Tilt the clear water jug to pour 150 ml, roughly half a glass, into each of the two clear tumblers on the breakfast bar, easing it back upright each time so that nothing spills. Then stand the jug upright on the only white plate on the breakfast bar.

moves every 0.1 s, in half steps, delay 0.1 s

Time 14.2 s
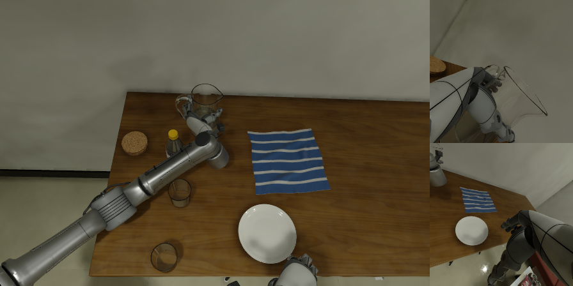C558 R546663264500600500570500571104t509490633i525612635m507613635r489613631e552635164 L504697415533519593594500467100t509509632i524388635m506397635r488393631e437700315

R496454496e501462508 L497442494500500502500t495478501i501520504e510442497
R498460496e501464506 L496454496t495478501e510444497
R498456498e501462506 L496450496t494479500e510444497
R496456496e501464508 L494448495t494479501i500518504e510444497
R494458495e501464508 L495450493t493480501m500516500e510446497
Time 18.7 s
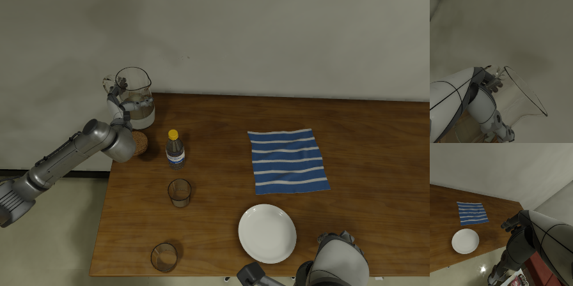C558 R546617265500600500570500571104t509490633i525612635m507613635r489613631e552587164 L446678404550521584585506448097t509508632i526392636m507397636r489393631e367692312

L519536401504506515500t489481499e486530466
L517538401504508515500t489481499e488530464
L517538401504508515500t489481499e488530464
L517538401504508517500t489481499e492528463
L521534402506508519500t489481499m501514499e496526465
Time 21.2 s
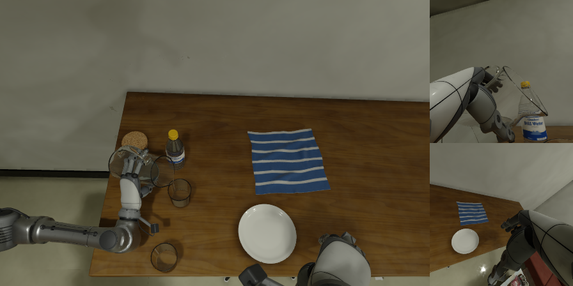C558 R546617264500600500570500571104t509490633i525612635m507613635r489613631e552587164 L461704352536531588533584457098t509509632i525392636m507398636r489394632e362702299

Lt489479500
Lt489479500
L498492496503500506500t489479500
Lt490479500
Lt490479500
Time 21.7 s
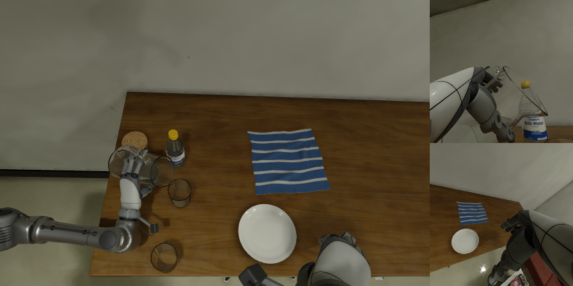C558 R546617264500600500570500571104t509490633i525612635m507613635r489613631e552587164 L461704353536531588532584457098t509509632i525392636m507398636r489394632e361702299

Lt490479500
Lt490479500
Lt490479500
Lt490479500
Lt490479500
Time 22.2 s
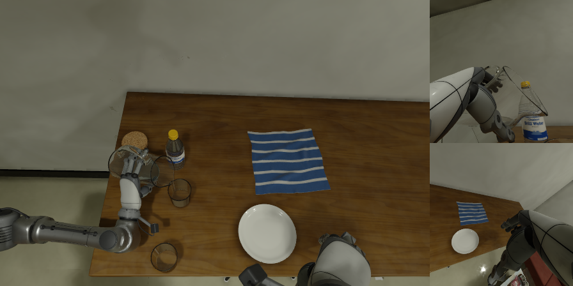C558 R546617264500600500570500571104t509490633i525612635m507613635r489613631e552587164 L461704353536531588532584457098t509509632i525392636m507398636r489394632e361702299

Lt490479500
Lt490479500
L499492494503500508500t490479500
L501490494505500511500t490479500
L501490494506500515500t490479500
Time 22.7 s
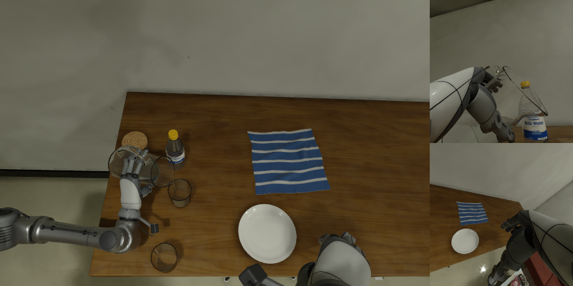C558 R546617264500600500570500571104t509490633i525612635m507613635r489613631e552587164 L461704352535531588531585458098t509509632i525392636m507398636r489394632e361702299

L501490494506500519500t490479500
L503490494508500519500t490479500
L503488494508500519500t490479500
L503490494506500517500t490479500
L501490494504500515500t490479500r500508501
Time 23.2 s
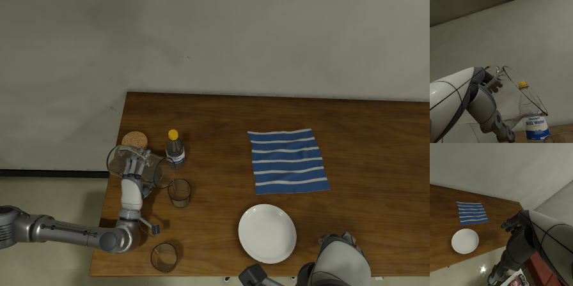C558 R546617264500600500570500571104t509490633i525612635m507613635r489613631e552587164 L461703352532530590522590462098t509509632i525392636m507398636r489394632e362701300

L501490494505500513500t490479500
L499490494505500511500t490479500
L499492494t490479500
L499494494503502508500t490479500
L501492494t490479500
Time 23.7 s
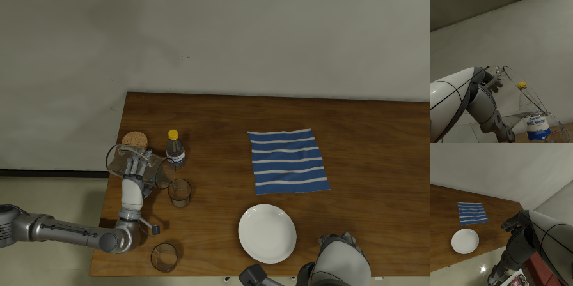C558 R546617264500600500570500571104t509490633i525612635m507613635r489613631e552587164 L462703352530530590517592464098t509509632i525392636m507398636r489394632e361701301

L500492496503500508500t500467504i499523501m500518497r500503500
Lt501465505
L499492494503500508500t501464505
Lt501462505i501513501m499516498r500503500
L499490494503500508500t502460506i501511501
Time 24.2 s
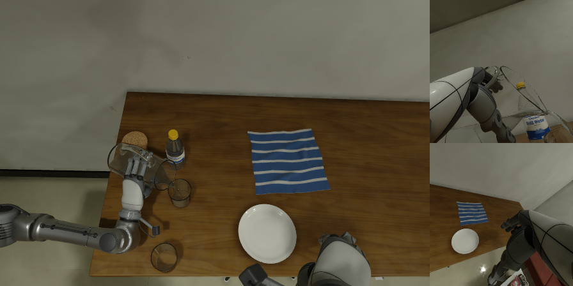C558 R546617264500600500570500571104t509490633i525612635m507613635r489613631e552587164 L462702352530530591515592465099t508514631i523400636m507399636r489395632e361700301

Lt502460506m500516498
Lt501461505i501512501r500503500
L498492496503500506500t501460505
Lt501460505
Lt501462505i501514501m500517498r500504501
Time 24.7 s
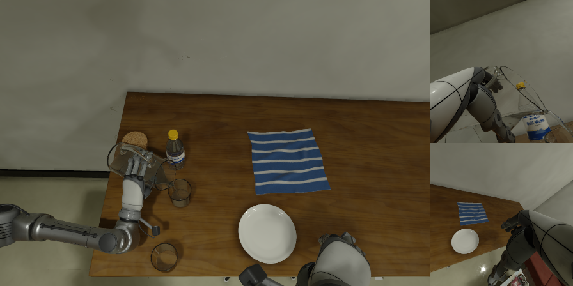C558 R546617264500600500570500571104t509490633i525612635m507613635r489613631e552587164 L462702352529530591514593465098t508513632i523399636m506398636r489394631e361700301

Lt501462505r500505501
Lt501462505
Lt501462505r500504500
Lt501461505
Lt501461505i502513501
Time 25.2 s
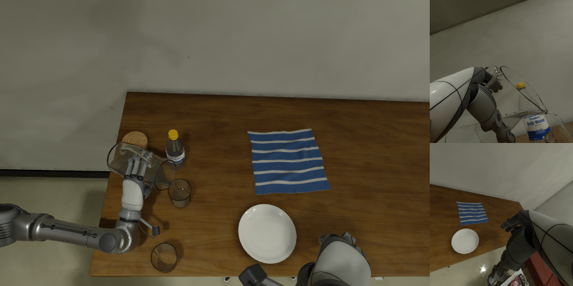C558 R546617264500600500570500571104t509490633i525612635m507613635r489613631e552587164 L462702352529530591514593465098t508513632i523399636m506398636r489394631e361700302

L501492494t501461505
L503492492t501462505
Lt501462505
Lt501462505
Lt501462505
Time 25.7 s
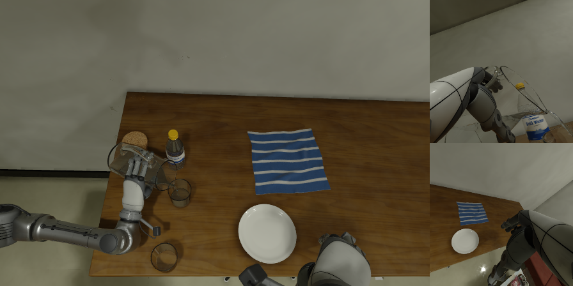C558 R546617264500600500570500571104t509490633i525612635m507613635r489613631e552587164 L463702351529530591514593465098t508513632i523399636m506398636r489394631e362701301

Lt501462505
Lt500462505
Lt500462505
Lt500462505r500505501
Lt500462505
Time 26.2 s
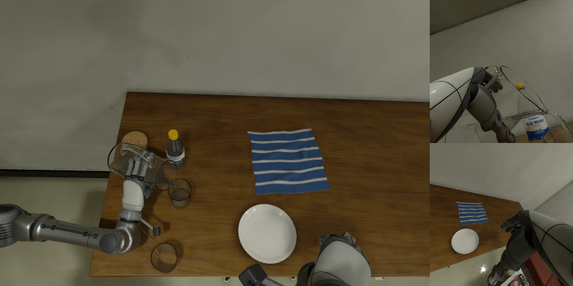C558 R546617264500600500570500571104t509490633i525612635m507613635r489613631e552587164 L463702351529530591514593465098t508513632i523399636m506398636r489394631e362701301

Lt500462505
Lt500462505r500504500
Lt500462505
Lt500462505
L498492496503500506500t500462505
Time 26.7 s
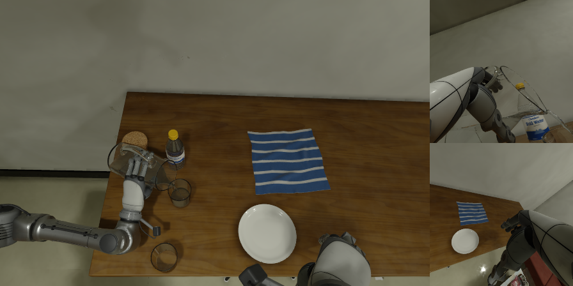C558 R546617264500600500570500571104t509490633i525612635m507613635r489613631e552587164 L463702351529530591514593465098t508513632i523399636m506398636r489394631e362701301

L498492496503500508500t500462505r500505501
Lt500462505
L499492494t500462505
L499492494503500506500t500462505r500504501
L501492494503500508500t500462505
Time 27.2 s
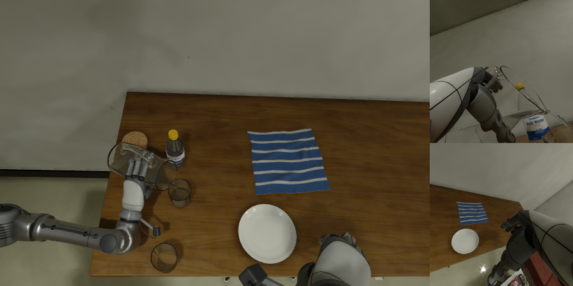C558 R546617264500600500570500571104t509490633i525612635m507613635r489613631e552587164 L463702351529529591512593466098t508513632i523399636m506398636r489394631e362700301

L500490496503500508500t500462505
L498490496503500508500t500462505r500503500
L498490496t500462505
L499492494503500506500t500462505
L501490494503500506500t500462505r500504501
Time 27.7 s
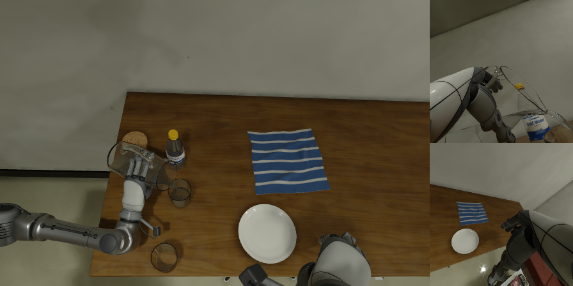C558 R546617264500600500570500571104t509490633i525612635m507613635r489613631e552587164 L463702351528529591510594467098t508513632i523399636m506398636r489394631e362700302

L500492496503500508500t500462505
L500490496t500462505
L498492496503500508500t501462505i501515501
Lt501462505e505494509
L498492496503500506500t501462505
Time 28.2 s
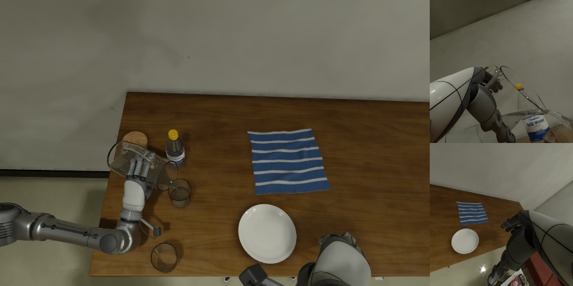C558 R546617264500600500570500571104t509490633i525612635m507613635r489613631e552587164 L463702351527529592508594468098t508513632i523400636m506398636r489394632e362700302

L498490496503500506500t501462505
Lt501462505
L499492494t501462505
Lt501462505
Lt501462505
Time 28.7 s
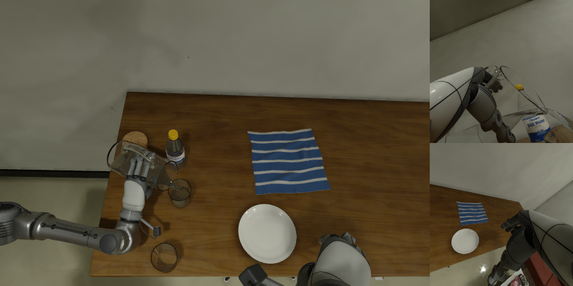C558 R546617264500600500570500571104t509490633i525612635m507613635r489613631e552587164 L463701351527529592507595468098t508513632i523400636m506398636r489394632e362700303

Lt501462505
Lt501462505
Lt501462505
Lt501462505
Lt501462505
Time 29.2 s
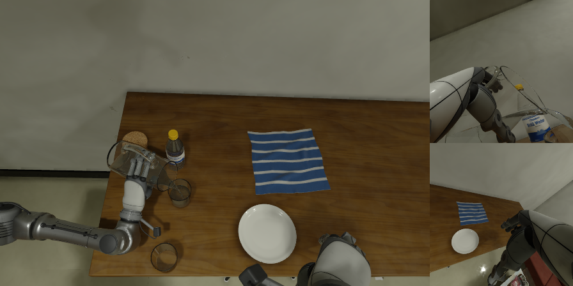C558 R546617264500600500570500571104t509490633i525612635m507613635r489613631e552587164 L463701351527529592507595468098t508513632i523400636m506398636r489394632e362700303

Lt501462505
Lt501462505
Lt501462505
Lt501462505
L496494498500500502500t501462505
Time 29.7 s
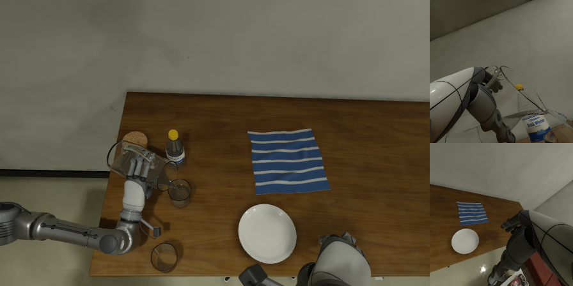C558 R546617264500600500570500571104t509490633i525612635m507613635r489613631e552587164 L463701351527529592507595468098t508513632i523400636m506398636r489394632e362700303

L494496497498500498500t501462505
L492498497495500489500t501462505
L492500499494500485500t501462505
L490500501492500481500t501462505
L490500499490500479500t501462505e505506492
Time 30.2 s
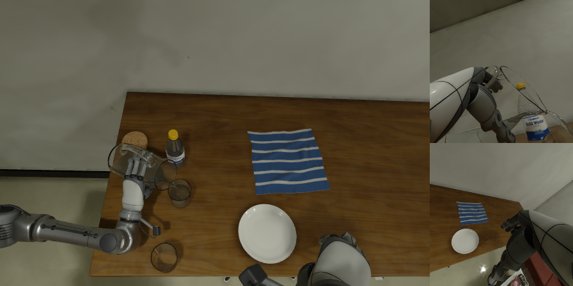C558 R546617264500600500570500571104t509490633i525612635m507613635r489613631e552587164 L462702352531530590518591463098t508513632i523400636m506398636r489394632e362701301

L490498499489500475500t501462505e507508493
L490494499487500472500t501462505e507508491
L490490499487500472500t501462505e507508491
L492482497487500472500t501462505e507506491
L492478497487500470500t501462505e509506493
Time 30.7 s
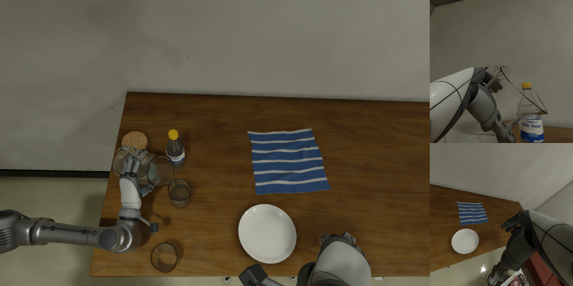C558 R546617264500600500570500571104t509490633i525612635m507613635r489613631e552587164 L461703352539532586542577452098t508513632i523399636m506398636r489394632e362703298

L492472497487500470500t501462505e509504495
L492472499487498470500t501462505e509504495
L492472497485500470500t501462505e509506493
L490476499485500470500t501462505e505506492
L488478499487500468500t501462505e503506492
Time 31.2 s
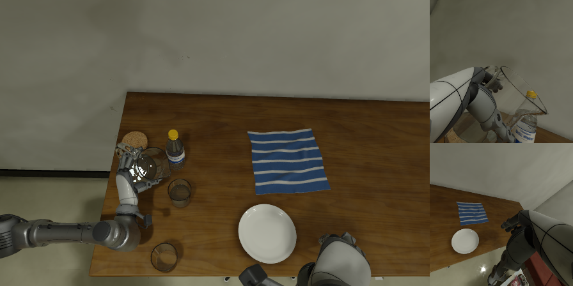C558 R546617264500600500570500571104t509490633i525612635m507613635r489613631e552587164 L460698353549530582562553443098t508513632i523399636m506398636r488394632e363705295

L488482501487500468500t501462505e503504492
L488484501485500468500t501462505i501516501e503506492
L488486501485500468500t500462505e501506490
L486486500485500468500t500462505e499506490
L486488500485500470500t500462505e499506490
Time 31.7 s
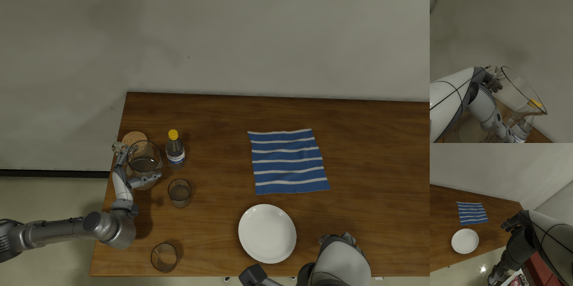C558 R546617264500600500570500571104t509490633i525612635m507613635r489613631e552587164 L458695354558525578574524437098t508513632i523399636m506398636r488394632e362707291

L486490500487498472500t500462505e499506490
L490492501490498477500t500463505m501519498e501504492
L492492499494500485500t500463505e500502496
Lt500463505e502500500
Lt500463505
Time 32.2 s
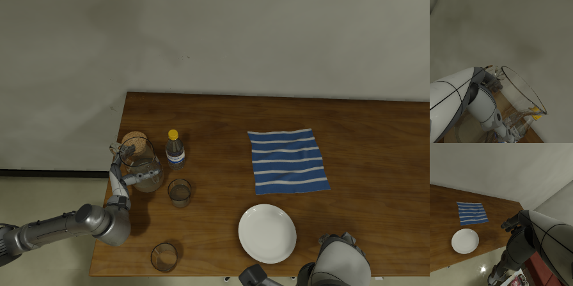C558 R546617264500600500570500571104t509490633i525612635m507613635r489613631e552587164 L455695355562519576577501436098t508512632i523399636m506397636r489393631e361709288

L498494496500500500500t500463505
Lt500463505
Lt500463505i500517501
L496492496t500463505
L489492491500502500500t500463505
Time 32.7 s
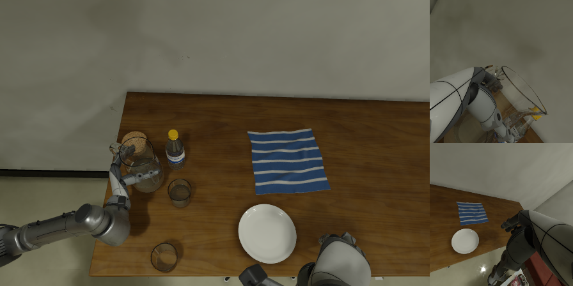C558 R546617264500600500570500571104t509490633i525612635m507613635r489613631e552587164 L455695355562519576577501436098t508512632i523398636m506397636r489393631e361709288

L480492482500506500500t500463505
L464492466498514500500t500463505
L449492450500520500500t500463505e415482491
L435494436500526500500t500463505e389470488
L433494428500530502500t500463505e379458487
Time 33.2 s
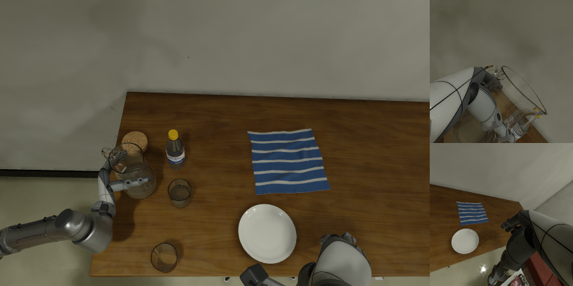C558 R546617264500600500570500571104t509490633i525612635m507613635r489613631e552587164 L446695345572519567568500427098t508512632i523398635m506397636r489393631e343706285

L452492426504530504500t500463504e397454489
L476492429507530509500t500464504e424458496
L513496433511530513500t500464504e465476506
L543498438514528516500t499466504e500494514
L565496439518526518500t499466504r501506501e528506519
